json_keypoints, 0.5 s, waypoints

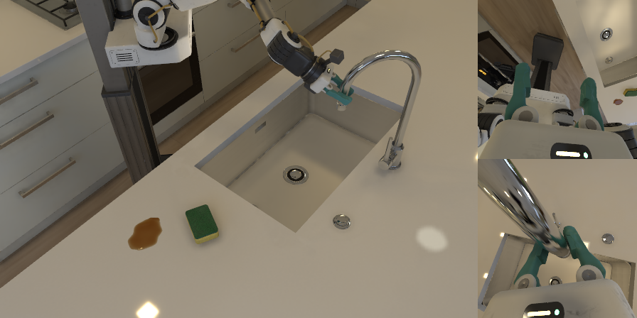R 560 -599 1213, 76 -30 -57, -36 -93 0, 17. L 464 -39 1357, 0 0 -100, 0 -100 0, 72. Camera 276 -1438 1913, 1 68 -73, 100 -7 -5
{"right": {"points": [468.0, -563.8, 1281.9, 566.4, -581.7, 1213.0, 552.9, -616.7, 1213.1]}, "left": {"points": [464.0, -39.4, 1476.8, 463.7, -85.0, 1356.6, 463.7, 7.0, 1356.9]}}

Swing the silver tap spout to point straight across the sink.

{"right": {"points": [473.6, -502.2, 1282.5, 570.0, -526.0, 1213.4, 558.3, -554.3, 1213.6]}, "left": {"points": [463.8, -37.6, 1476.9, 463.7, -83.5, 1356.9, 463.7, 8.5, 1357.0]}}
